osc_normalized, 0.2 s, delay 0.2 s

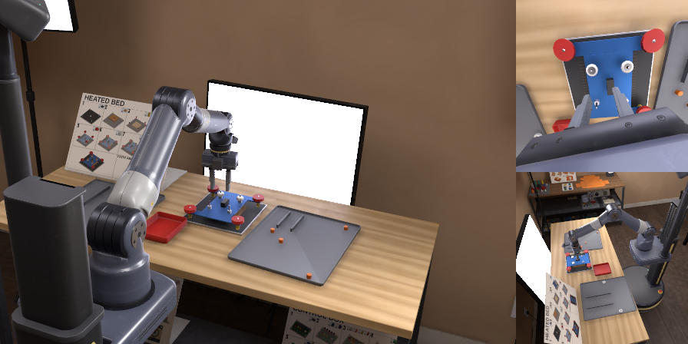R 664 17 98, 0 0 -100, 19 -98 0, 40. Base. Camera -966 -744 976, 85 33 -42, 37 -93 3

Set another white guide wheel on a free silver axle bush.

[-0.137, 0.185, -0.001, -0.006, -0.008, 0.215, 0.27, 0.000, 0.000, 0.000]
